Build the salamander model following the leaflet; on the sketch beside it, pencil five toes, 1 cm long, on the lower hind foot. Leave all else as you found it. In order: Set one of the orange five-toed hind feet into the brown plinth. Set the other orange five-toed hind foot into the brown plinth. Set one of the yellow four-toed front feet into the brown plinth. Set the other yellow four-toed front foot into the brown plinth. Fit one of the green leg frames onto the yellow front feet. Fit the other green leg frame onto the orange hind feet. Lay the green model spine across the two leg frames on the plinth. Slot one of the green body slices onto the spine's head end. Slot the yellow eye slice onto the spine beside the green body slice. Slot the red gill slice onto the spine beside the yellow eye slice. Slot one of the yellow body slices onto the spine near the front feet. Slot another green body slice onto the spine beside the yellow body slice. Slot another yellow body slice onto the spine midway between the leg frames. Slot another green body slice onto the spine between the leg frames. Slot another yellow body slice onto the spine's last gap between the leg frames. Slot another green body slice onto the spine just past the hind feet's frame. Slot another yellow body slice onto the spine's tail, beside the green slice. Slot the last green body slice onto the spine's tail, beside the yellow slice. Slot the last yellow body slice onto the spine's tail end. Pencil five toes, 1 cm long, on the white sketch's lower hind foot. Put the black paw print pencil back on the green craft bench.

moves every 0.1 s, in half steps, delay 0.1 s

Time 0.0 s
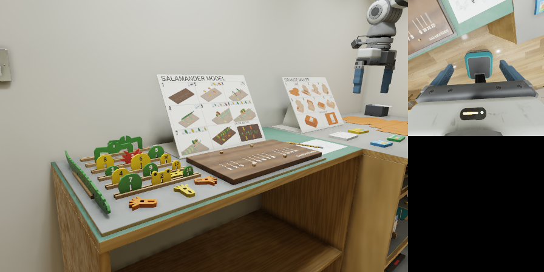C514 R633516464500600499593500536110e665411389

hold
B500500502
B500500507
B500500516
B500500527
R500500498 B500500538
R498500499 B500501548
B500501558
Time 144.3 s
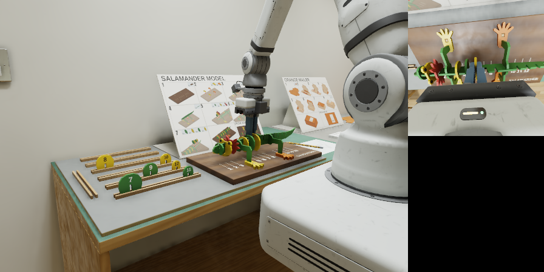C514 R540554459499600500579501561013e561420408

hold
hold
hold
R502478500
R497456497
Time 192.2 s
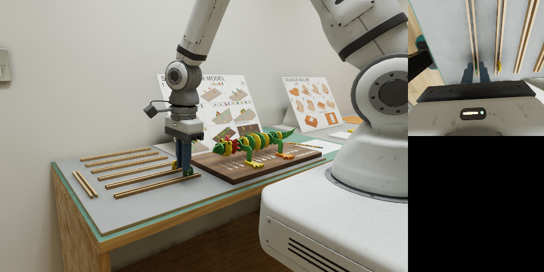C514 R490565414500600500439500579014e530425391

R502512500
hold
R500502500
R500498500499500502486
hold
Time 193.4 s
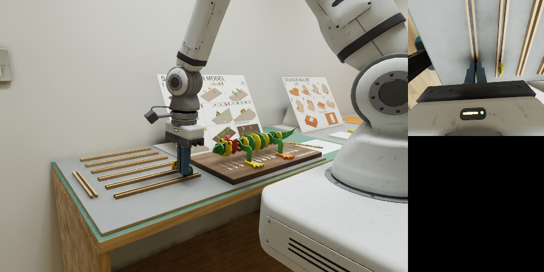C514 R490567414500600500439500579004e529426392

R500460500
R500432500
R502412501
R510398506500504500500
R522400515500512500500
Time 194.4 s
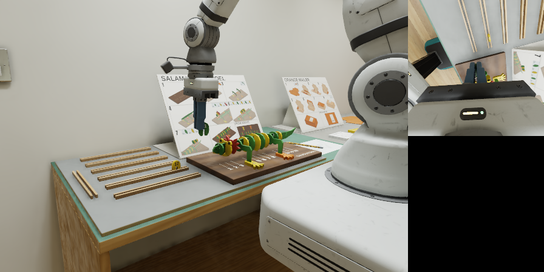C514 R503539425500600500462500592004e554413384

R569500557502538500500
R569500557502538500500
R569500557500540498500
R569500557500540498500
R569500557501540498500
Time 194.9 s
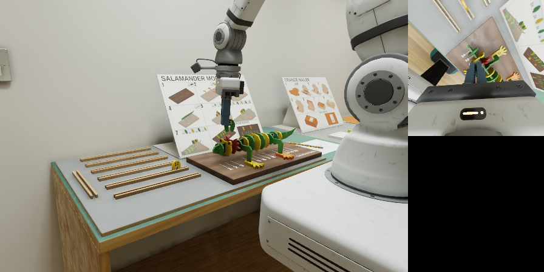C514 R521539440499600499496501600004e560413389

R569500557502538500500
R569500557502538500500
R568500560500540500500
R568500558500540498500
R569500557500538498500
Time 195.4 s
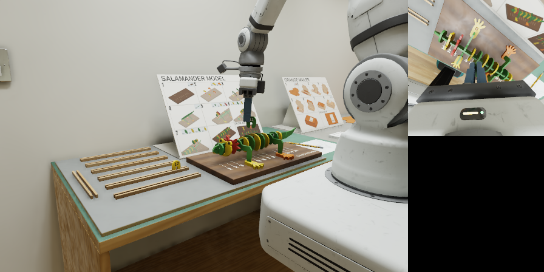C514 R538539455499600500532501595004e566414396

R569500557501538498500
R569500557502538500500
R569500555502540500500
R569500555500540500500
R567502556500538500500
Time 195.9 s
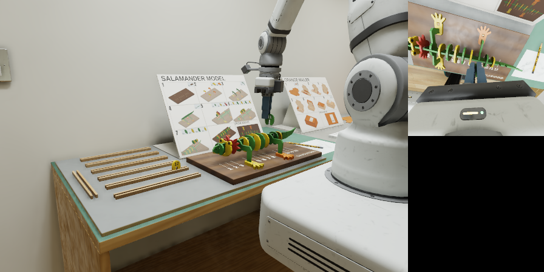C514 R556539470500600500563500578004e572417404

R557508550500532500500
R547516540501526498500
R528522524501516498500
R513524511500508500500
R502520501
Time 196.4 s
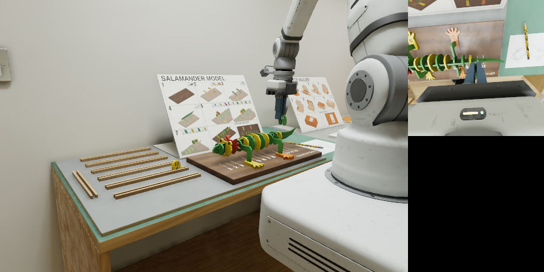C514 R568542481500600500579500561004e575421413

R500514500
hold
hold
hold
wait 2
R502508500
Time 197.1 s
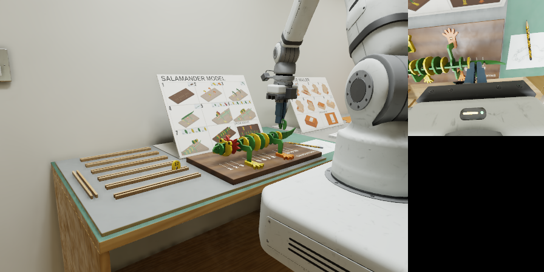C514 R568545481500600500579500561004e575421414

R502518501
R500524502
R500524500
R500522498
R500522500
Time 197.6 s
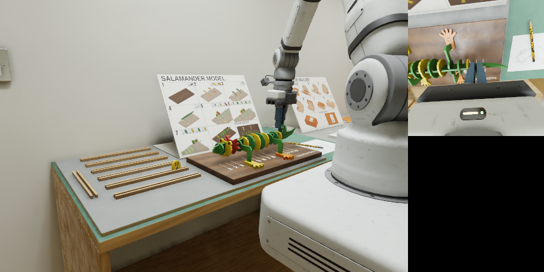C514 R568550481500600500579500561004e575424417

R500522500
R500522500
R500518500
R500512500
hold
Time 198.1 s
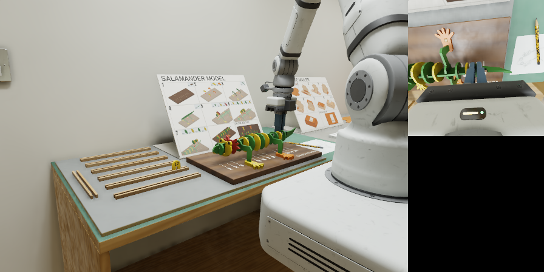C514 R568556481500600500579500561004e575426420

hold
hold
hold
R500500500500502500510
hold
hold
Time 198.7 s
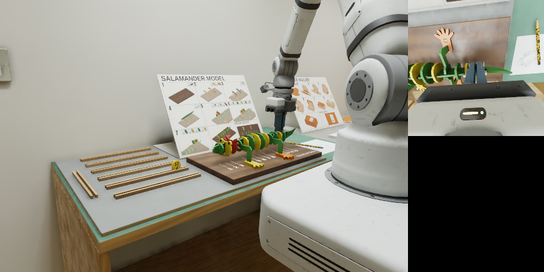C514 R568556481500600500580500560012e575426420

hold
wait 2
R500480500
R498460499500498500500
R485440489500490500500
R466438479500482500500
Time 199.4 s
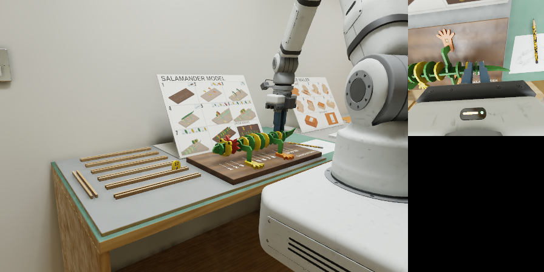C514 R568550481500600500579500561014e575423416

R446458466500474500500
R432484457500466500500
R427500454500462500500
R426500456500462500500
R425500454500462500500
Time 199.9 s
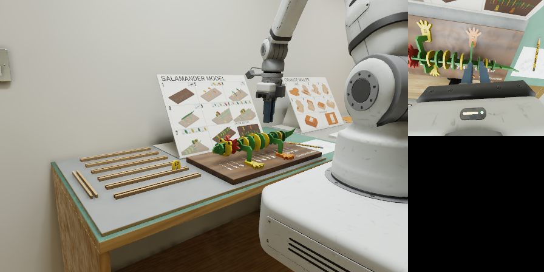C514 R553543471500600500559500581014e568418406

R425500454500462500500
R425500454500462500500
R427500454498462500500
R427500454499462502500
R428500456500462502500
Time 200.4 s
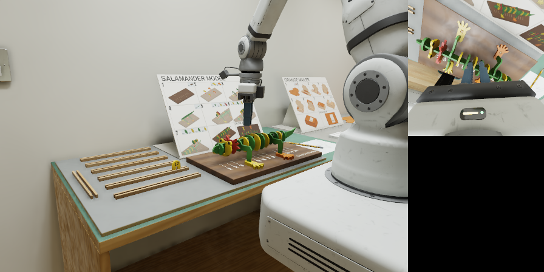C514 R533543459500600500528500596014e561416400

R425500454500462500500
R425500454500462500500
R425500454498462500500
R427500454498462500500
R427500454500464502500
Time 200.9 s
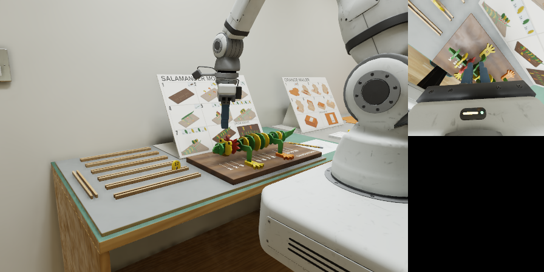C514 R514543447500600500494500600014e553417396

R427500454500464502500
R426500456500462500500
R426502456498462500500
R425502454498462500500
R427504454500462502500
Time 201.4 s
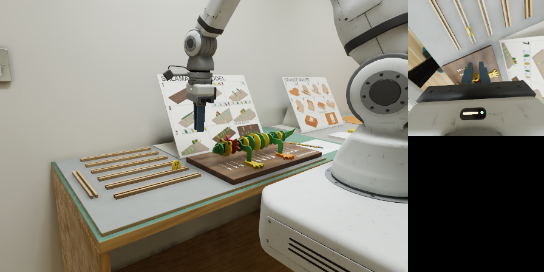C514 R495544435500600500461500592014e544418392

R434522458500466502500
R442542465500470500500
R462558478498482500500
R483562490498492500500
R498550499
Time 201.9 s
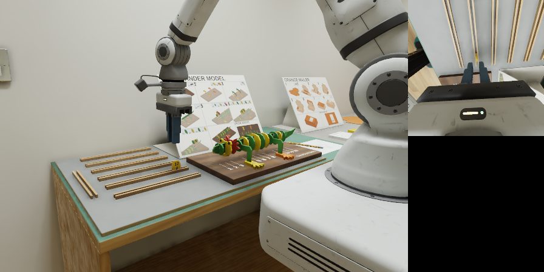C514 R481553426500600500440500580014e532425393

R500534500
R500520500
R500512500
hold
hold
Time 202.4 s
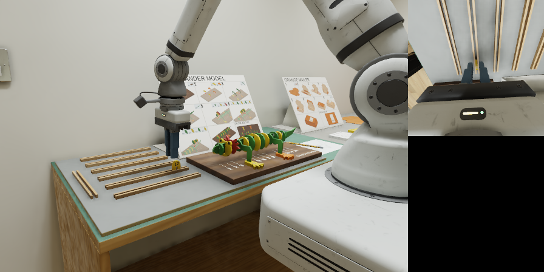C514 R481560426500600500439500579014e529427395

R502500500
hold
R500500500
hold
hold
hold
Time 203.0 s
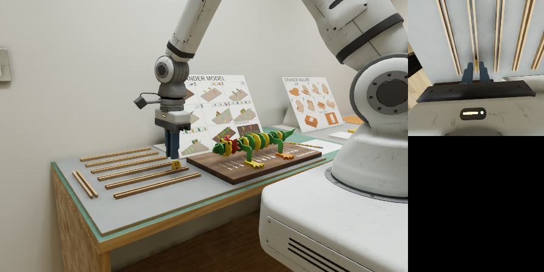C514 R481560426500600500439500579014e529427395

R500512500
R498526500
R499530502
R500524500
R502516500
R500512500
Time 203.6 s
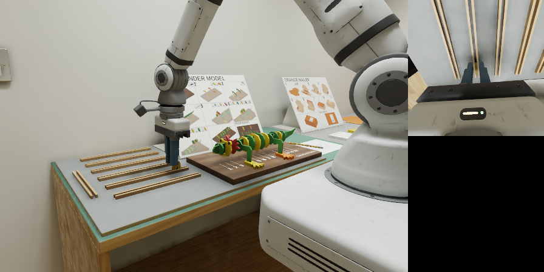C514 R481566426500600500439500579014e525431397

hold
R500502500
hold
R500500500502498500486
R500500500
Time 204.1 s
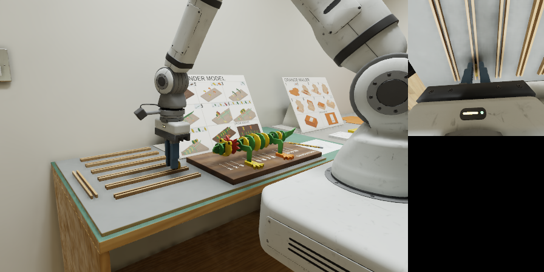C514 R481567426500600500439500579014e525431398

R500500498500500500500
hold
hold
hold
hold
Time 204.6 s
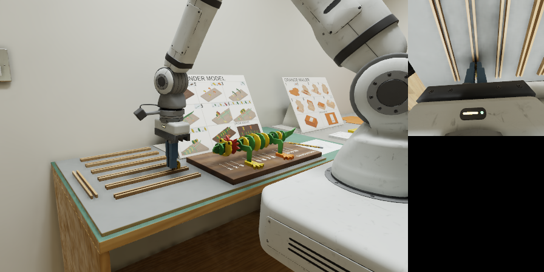C514 R481567426500600500439500579004e525431398

hold
R500480500
R502460500
R502430500
R502410501
R510398508500504500500
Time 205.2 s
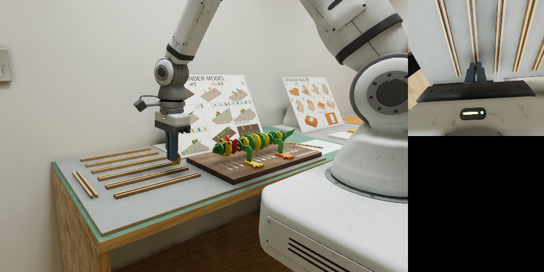C514 R481557426500600500439500579004e532424393

R524400515500512500500
R548430529500524500500
R570464541500534498500
R580488549500538498500
R580496550500538500500
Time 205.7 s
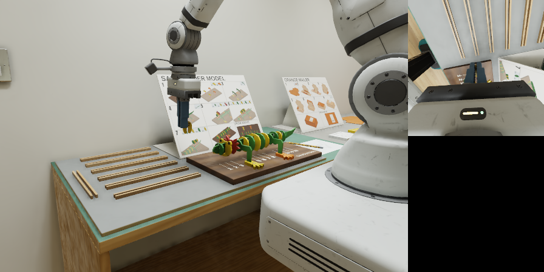C514 R492539433500600500455500589004e547417390

R582500550500540500500
R582500550500540500500
R580500550500538498500
R580500550501538498500
R582500550501540498500
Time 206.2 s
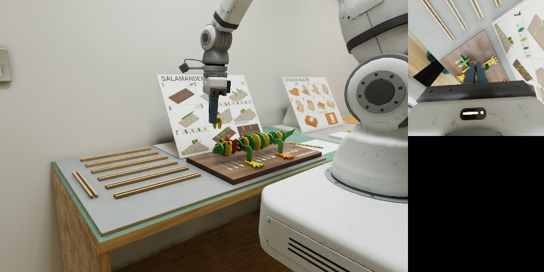C514 R513539446500600500489500599004e556415394

R582500550502540500500
R580500549500538500500
R580500549500538500500
R580500550500540498500
R582500550501540498500
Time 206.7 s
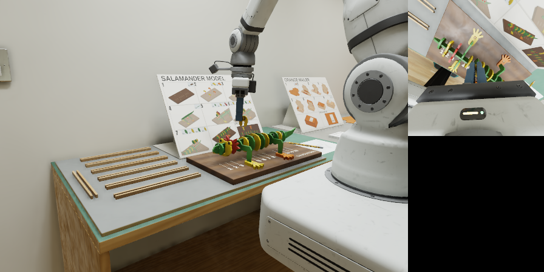C514 R534539459499600500524500597004e563416399

R580500550502538500500
R580500550502538500500
R580498550500540500500
R580500549500540498500
R582500548500538498500
